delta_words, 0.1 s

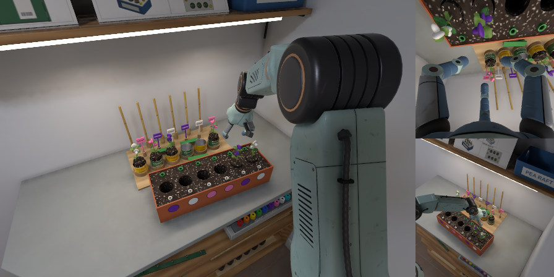R 104 480 643, -10 92 37, -96 -19 22, 68, tips 0 -42 146, 37 21 146, -36 21 146. Base. Camera 1574, 0 63 77, 100 0 0

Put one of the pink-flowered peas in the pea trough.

R left 21 down 4 away 45 tipaway 1 ccw 3 open 1t500499500i501500500m500500500
